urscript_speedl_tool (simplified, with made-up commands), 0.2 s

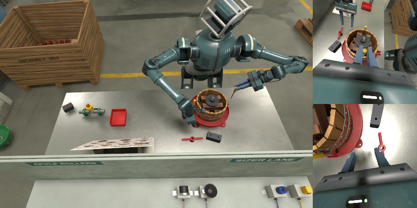R 190 977 505, 35 94 2, 5 0 -100, 54. L 441 813 639, -82 58 0, -1 -2 100, 12. Base. Camera 1116, -4 84 55, 100 5 0

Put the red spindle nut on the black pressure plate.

right: speedl(in_tool([-0.049, 0.143, 0.133, 0.03, -0.67, -0.05]), a=5)
right: rq_move(129)
left: speedl(in_tool([0.000, 0.000, 0.000, 0.00, 0.00, 0.00]), a=5)
left: rq_move(254)
set_base([0.000, 0.000, 0.00])
